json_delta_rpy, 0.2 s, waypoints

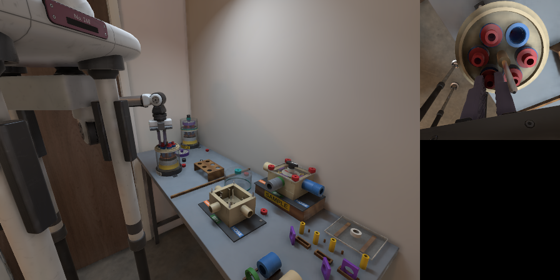R 545 -104 180, 0 0 -100, 43 -90 0, 14. Base. Camera -359 -486 491, 94 13 -31, 13 -99 -2

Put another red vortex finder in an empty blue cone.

{"arm": {"position": {"x": 0.1, "y": -0.2, "z": -5.8}, "rotation": {"roll": 0.0, "pitch": -0.1, "yaw": 0.0}, "grip": 0.09}}
